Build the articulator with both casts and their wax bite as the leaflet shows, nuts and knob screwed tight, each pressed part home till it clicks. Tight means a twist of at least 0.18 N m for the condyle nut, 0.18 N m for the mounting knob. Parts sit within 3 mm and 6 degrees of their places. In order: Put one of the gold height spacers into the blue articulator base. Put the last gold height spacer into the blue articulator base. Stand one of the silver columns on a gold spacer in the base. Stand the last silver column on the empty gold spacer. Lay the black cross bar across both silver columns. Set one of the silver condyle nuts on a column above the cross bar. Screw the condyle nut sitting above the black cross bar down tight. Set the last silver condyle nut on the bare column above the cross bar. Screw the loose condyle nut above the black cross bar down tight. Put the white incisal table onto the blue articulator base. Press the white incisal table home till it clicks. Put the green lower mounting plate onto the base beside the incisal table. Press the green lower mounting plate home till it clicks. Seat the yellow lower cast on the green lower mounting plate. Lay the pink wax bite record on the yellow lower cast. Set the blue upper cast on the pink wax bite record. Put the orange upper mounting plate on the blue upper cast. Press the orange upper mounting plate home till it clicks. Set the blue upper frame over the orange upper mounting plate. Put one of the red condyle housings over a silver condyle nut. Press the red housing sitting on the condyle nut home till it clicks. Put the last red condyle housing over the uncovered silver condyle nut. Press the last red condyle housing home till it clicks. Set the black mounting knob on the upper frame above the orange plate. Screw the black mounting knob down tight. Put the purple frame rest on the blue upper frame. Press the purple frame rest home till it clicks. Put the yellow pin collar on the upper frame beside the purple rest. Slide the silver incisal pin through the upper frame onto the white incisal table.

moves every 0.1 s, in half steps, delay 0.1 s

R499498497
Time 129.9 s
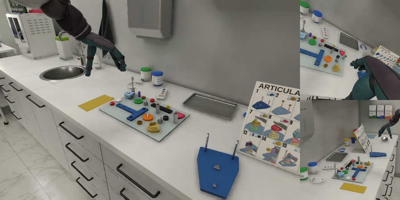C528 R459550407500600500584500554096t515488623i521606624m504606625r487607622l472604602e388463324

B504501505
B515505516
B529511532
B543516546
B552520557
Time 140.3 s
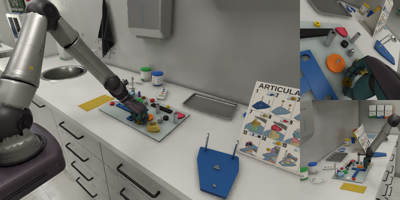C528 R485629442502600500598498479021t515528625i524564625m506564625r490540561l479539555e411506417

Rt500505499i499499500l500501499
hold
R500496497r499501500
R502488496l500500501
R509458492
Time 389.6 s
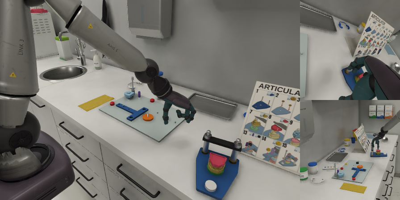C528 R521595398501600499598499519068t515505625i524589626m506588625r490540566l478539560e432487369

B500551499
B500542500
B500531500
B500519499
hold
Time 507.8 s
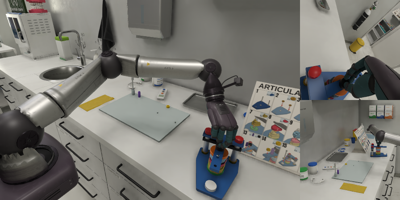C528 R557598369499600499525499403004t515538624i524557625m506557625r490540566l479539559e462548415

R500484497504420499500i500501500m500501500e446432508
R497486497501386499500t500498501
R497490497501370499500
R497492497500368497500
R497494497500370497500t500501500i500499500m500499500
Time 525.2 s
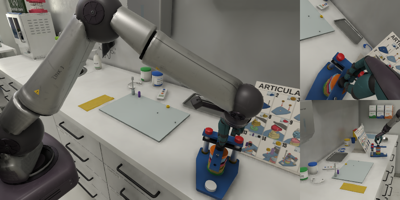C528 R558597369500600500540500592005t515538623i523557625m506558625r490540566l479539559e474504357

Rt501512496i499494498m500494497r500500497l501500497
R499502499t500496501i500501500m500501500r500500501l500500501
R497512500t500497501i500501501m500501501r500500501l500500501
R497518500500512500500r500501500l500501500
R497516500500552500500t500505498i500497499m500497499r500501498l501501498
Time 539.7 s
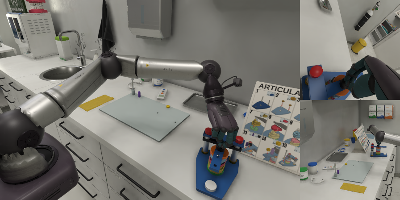C528 R558599369500600500526500403000t514544621i523552623m506553623r490543556l478541551e462549415

hold
hold
R499496496
R499488496500500500500t501500500i500504501m500503500r500499502l500500501
R497486497500488500500t501487502i501513502m500513502r500496504l501497503
R497486497500474500500t500477503i502520502m500520502r500498508l501497506e481488509
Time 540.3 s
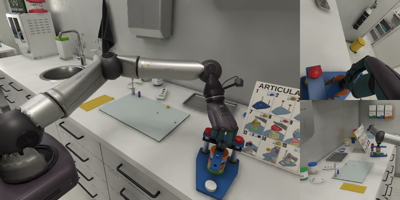C528 R558599369500600500525500403000t515544622i523555624m506555623r490543557l478541552e462548415

R496490498500464500500t500477502i501517501r500499505l501498507
R494494500500458500500m500510500r500500503
R494494500499456499500t500494500r500500502
R496494498499450499500m500501500r500500502
R497496500500428500500r500500502
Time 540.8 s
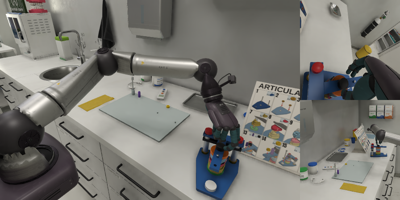C528 R557597369500600500548500412040t515519624i524574625m506574625r490540564l479539559e456543417

R499494499500402500500r500500502e465386467
R497496497500384500500
R499498496501378499500
R499500496500382497500
R500500497500388497500e526348324
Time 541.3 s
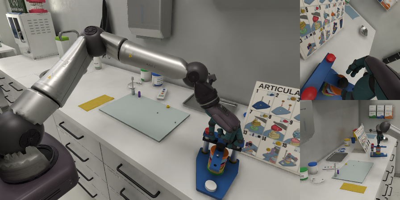C528 R557597369498600501592502460040t515519624i524574625m506574625r490540566l479539559e453515402

R500498500499394496500
R500498500500396497500
R501496501500394497500e545450355
R503496500502394496500
R503510500502418496500
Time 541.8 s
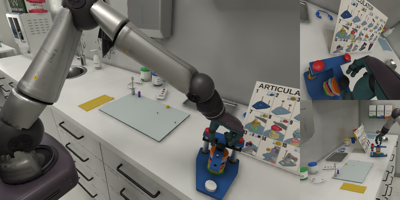C528 R557598369499600499596501529040t515519624i524574625m506574625r490540566l479539559e460499372

R501526499503448497500
R499528499
hold
hold
hold
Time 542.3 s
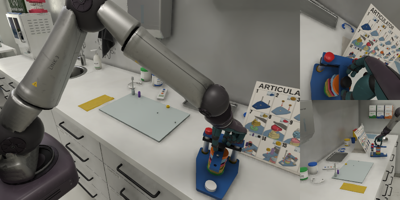C528 R558602369500600500583500556040t515519624i524574625m506574625r490540566l479539559e466500366

R497502500
Rt500505500i500496500m500496500
Rt500503500i500497500m500497500
Rt500505500r500500498l500501499
R499498499t500504500i500495500m500496500r500499500l500501500
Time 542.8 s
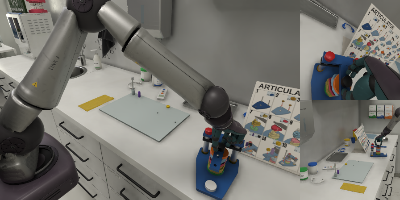C528 R558602369500600500583500556034t515522624i524571625m506571625r490540566l479539559e466501366

Rm500496500r500500501
Rt500503500i500495500m500495500r500500501l500500501
Rt500504500i500495500m500495500
Ri499500500m500496500
Rt500503499i499498499m500500499r500500499
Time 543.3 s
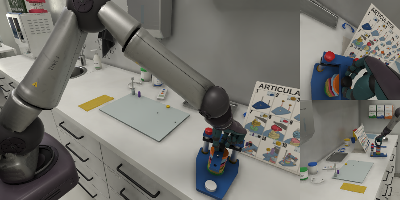C528 R558602369500600500583500556025t515526625i524566626m506566625r490540566l478539560e466501366

Rt500505499i499497499m500499499r500500497l501500497
Rt500503499i500497499m500500499
Rr500500497
Rr500501498l500501498
Rr500501498
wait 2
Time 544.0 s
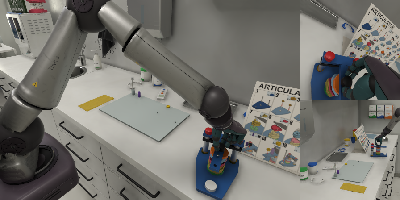C528 R558602369500600500583500556025t515526624i524567625m506566625r490541561l479540556e466501366

R499498499500524500500
R499498499500548500500
R497498500500564500500e465498557
R496496498499564499500t501504500m500498500r500501499l500500499
R497496500499546499500t502503500
hold
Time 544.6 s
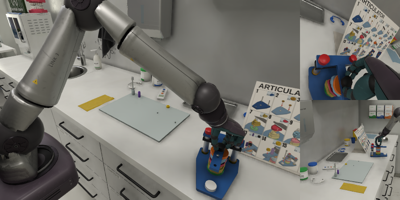C528 R558602369500600500596500528025t514527624i524566625m506566625r490541561l478540555e461500375

R499498499
hold
hold
hold
Rt503505499i499497500
Rt503510497i499494499m500497499r500500499
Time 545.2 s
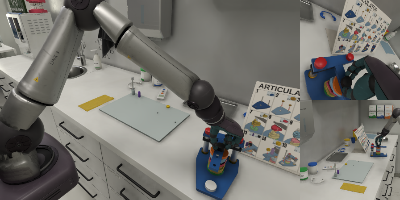C528 R558602369500600500598500521025t514526624i524566625m506566625r490542560l478540555e460501376

Rt503515496i499492498m500494498r500500498l500500498
Rr500501497l500501498
R499498499501504499500t503515496i499491498m499494498l500501498
R497498500500522500500r499501498l500501498
R497498500500542500500r499501498
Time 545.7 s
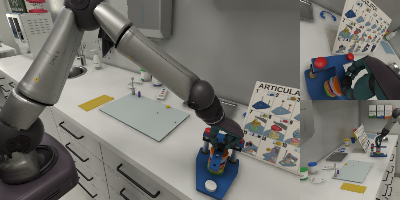C528 R558602369500600500598500520022t515528624i524566625m506564625r490543558l478541552e460501377

R497498500500558500500m500495498
R497498500500566500500
R497498500500570500500t504516496i498491497e469586634
R497498500499572499500t504518495i498490497m500493498
R497498500499576499500t504520494i498489496m500492497
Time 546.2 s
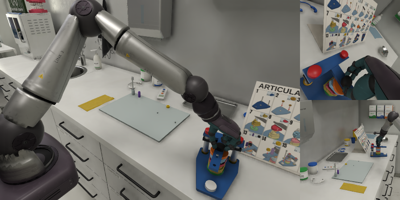C528 R557602369499600500599501487022t515528624i525565626m506564625r490543556l478542551e456508393

R499498499499578499500t504521493i498488496
R500498500499562499500
Rt506521494
hold
hold
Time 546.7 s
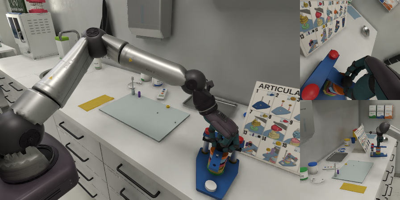C528 R557602369500600499584500445021t513528624i525565625m506564625r490543556l478542551e452529413

hold
Rt508521493i497489497
R499500499501504499500
R499500499501522499500
R497500497500542500500e505568530
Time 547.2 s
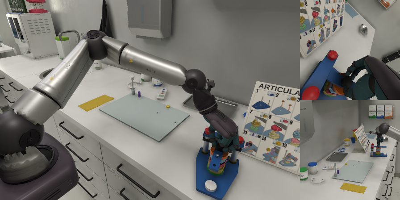C528 R557602369500600500583500444021t513528624i524565625m506564625r490543556l478542551e452530413

R499500499500560500500
R499500499500566500500t509521493i498488496
R499500499500552500500
hold
R499498496
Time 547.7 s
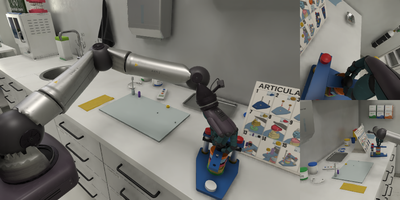C528 R557602369500600500559500419021t513529624i525565625m506565625r490543556l478542551e455544418

hold
R496498496500502500500
hold
hold
R497496497t504516496i498492498m500493498
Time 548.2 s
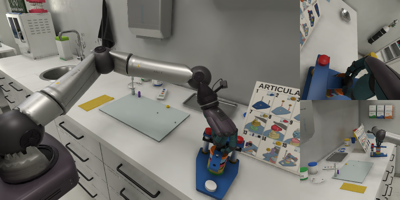C528 R557602369500600499556499417021t516528624i525564625m506565625r490543556l478542551e455544418

R497496497501496501500t501505499i499497499m500498499
R497494497501466501500t500499500i500501500m500501500
R499492496501434501500t500497500i500503500m500503500e482418476
R499492496501408499500t500496500i500505500m500505500e482376452
R499494496501398499500t499492500i499509500m500509500r500498503l501498502e492352422
R499498496500404497500m500507500r500499503l500499503
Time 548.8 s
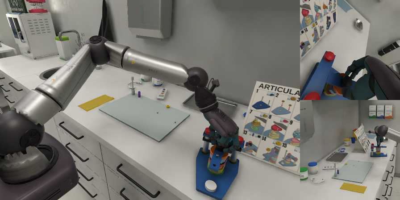C528 R557602369499600500584501446032t516523624i525570625m506571625r490543557l478541552e453529412

R499500499499412499500t499496500i499504500m500504500r500498506l501498506
R499500499499424499500r500499504
R500498500499432499500l500500503
R500496500500452497500r500500502l500500502
Rr500500502
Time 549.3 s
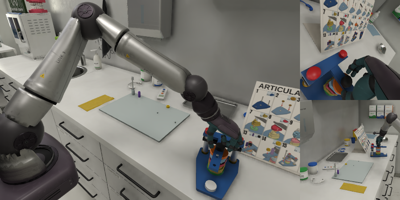C528 R557602369500600500600500493041t515519624i524574625m506575625r490541563l478540558e456507390

Rr500500502
Rt500506500i500494500m500495500r500499503l501500501
Rt500512500i500488500m500489500l501500501
Rt500512500i500488500m500489500
Rt500502500i500498500m500498500
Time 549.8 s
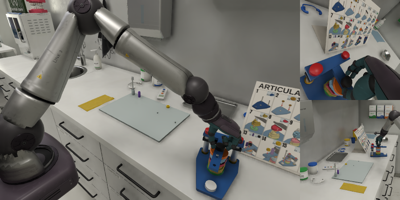C528 R557602369500600500600500498024t515527625i524566626m506566625r490540566l479539559e457505387

Rt501506498i499498499m500500499r500500499l500500499
Rt501514496i498494498m500497498r500500497l500500497
R499500499500504500500t502520493i498490497m500492497
R499498499500520500500r500500497l501501497
R499498499500538500500t502519494i498488497m500490497r500500497l501501498
R499498499500554500500l501501498
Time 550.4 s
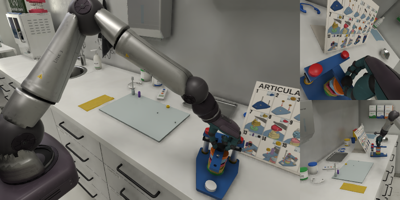C528 R557602369500600500600500491022t514529623i524566625m507566624r490540562l479540556e456507391

R499498499500562500500r500500497l500500498
R499500499499570499500t506519495l500500498
R497500497499574499500t508519494m499490496r500501497l500500498e484630608
R497500497499558499500
Rt509520494m499494497r500501498l500501498
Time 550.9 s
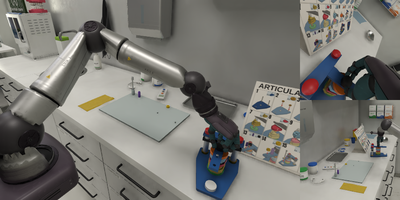C528 R557603368500600500587500450019t511530623i524565625m506563624r490540558l479540553e452527411

R500496500500516500500
R500496500
Rt511519494i498488496m500495498r500501499l500501499
hold
R500498500500504500500
R500498500500522500500t512519494r500501499
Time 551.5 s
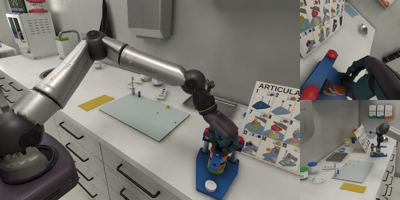C528 R557602369500600500583500444019t511530623i524565625m506563624r490542557l478542551e452530413

R500498500500542500500
R500498500500560500500
R500498500500566500500
R499498499500552500500
R499496499t513520493r499501500
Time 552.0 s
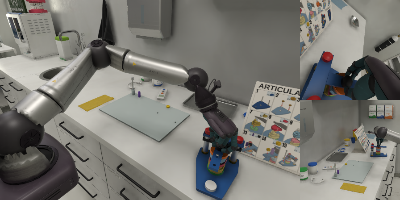C528 R557603369500600499564500423019t511530623i524565625m506564624r490542556l478542551e454542418

R499496499
hold
Rt515520494
hold
Rt512515496i498491497m500495499
Rt504505499i499497499m500498500
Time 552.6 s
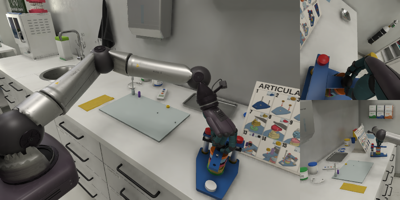C528 R557603369500600499556499417020t510530624i525565625m506564624r489543556l478542551e455544418

R500494497501496501500t500499500i500501500m500501500
R500494497501468501500t500497500i500503500m500503500e489468494
R500492497501434501500t501495500i500505500m500505500
R499494499500408500500t503491500i499508500m500510500r500498503l501498504
R499496496501398499500t504492500m500507500r501497504l500499503
R499500496500404497500t503495501i499503500m500504501r500499505l501498506e505350397
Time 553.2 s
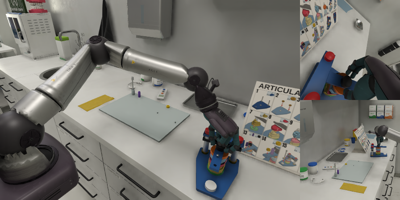C528 R557602369499600500580501440035t512522624i524573625m506572624r490542558l478541552e453535415

R499500496500414497500t502499501r500499503l500499503
R499500499499424499500l500500503
R499498499499434499500r500500502l500500502
R500496500499452499500t501500500r500500502
Rr500500502
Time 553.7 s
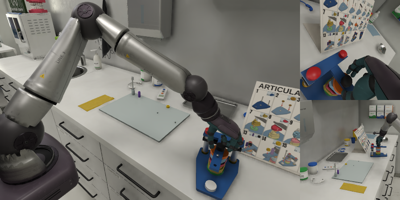C528 R557602368500600500600500493040t514519625i524574625m506574625r490540563l478540558e456507390

Rr500500502l501500501
Rt500507500i500494500m500494500r500500503l501499502
Rt500513500i500488500m500488500r500500502
Rt500513500i500488500m500488500
Rt500504499i500499499m500499499
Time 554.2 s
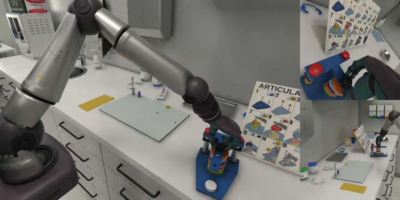C528 R557602369500600499600500498024t515527625i524567626m506565626r490540566l479539560e457505387

Rt501510496i499497498m500498497r500500498l500501498
Rt502518493i498493497m500495496r500500497l501500497
R499498499500504500500t502520493i498490497m500492496l501500497
R499496499500520500500i499489497m500491497r500500497l501500497
R499496499500538500500r500500497
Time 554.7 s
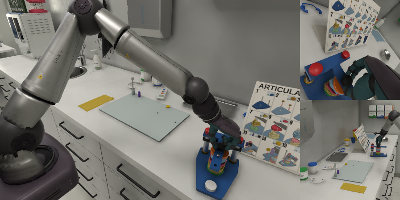C528 R557602369500600500600500497021t514530623i523567625m506566624r490540563l479539557e457505387

R497496500500554500500l500500498
R497496500500562500500t504518494r500500497l500500498
R497498500499570499500e479618618
R499498499499574499500t508519495r500501497l500501498
R499498499499558499500
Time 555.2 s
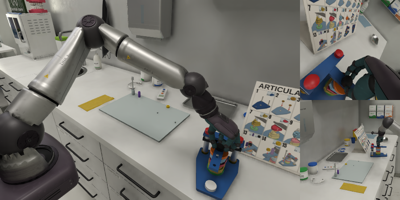C528 R557602369499600500591501458020t510530623i525565625m506566624r490540559l479540554e453523408

Rt510518495m499491497l500501498
Rt511519494r500501499
hold
Rt511518494i497489497m500495498r500501499l500501499
hold
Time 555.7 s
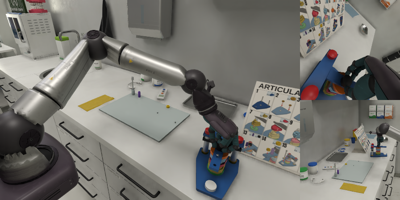C528 R557602369500600499583500444019t511531623i525566625m506563624r490541557l478541552e452530413

R500498500501504499500
R500498500501522499500t511518494r499501499
R500498500500542500500
R500498500500560500500
R500498500500566500500e518588527
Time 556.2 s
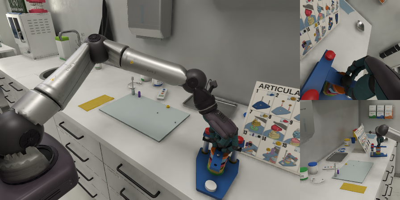C528 R557602368500600500573500432018t512531623i524567625m506562624r490542556l478542551e453536416

R500498500499552499500t512517494i497487496r500501500
R500498500
hold
hold
Rt514518494
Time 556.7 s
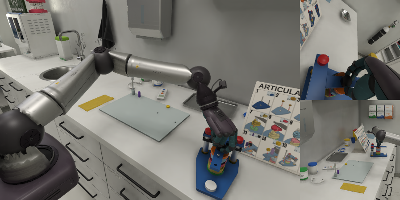C528 R557602369501600499556499417018t512531623i524567625m506562623r490543556l478542551e455545418

hold
R501498501501500501500t512518494m500499500
R499498499501492501500
R495498497503484500500
R495498497503478500500
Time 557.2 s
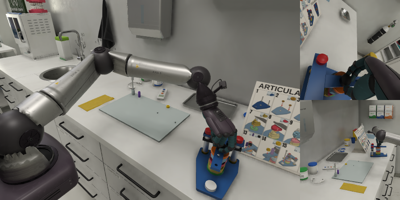C528 R556603368500600499558499419016t515532623i523567625m506560623r490543556l478542551e454544418

R496496498501476499500t509516494m500498498
R499496499500482500500
R500496500500488500500t504512496i499490497m500499499
R500498500t501504499i500496499m500501501
Rt499499500i500501500m500503502
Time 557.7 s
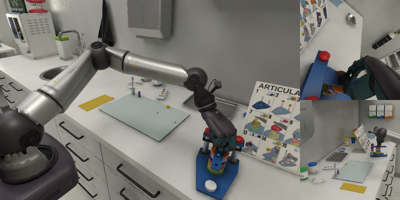C528 R556602368500600499566499425016t518532623i523568625m506558622r490543556l478542551e453540418

Rt499497500i500503500m500505501
Rt500495500i500504500m500506501
Rt499489501i500508500m500511502r500498503l500499504
Ri501507500m500510502r500497504l500499503
Ri501502500m500508501r500498507l501498506
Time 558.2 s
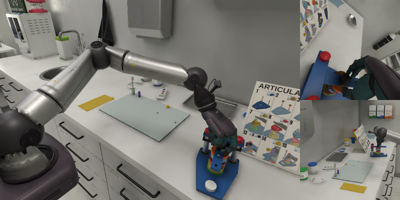C528 R556602368500600499567499426033t516523624i523575625m506568624r490542558l478541553e453540418

Rt499498500i501498500r500500504l501500503
Ri500497500r500500503l500500503
R499494499m500501501r500500502l500500502
R496464501r500500502
R492434512500496500500t500505500i500495500m500496500r500500503l501499502
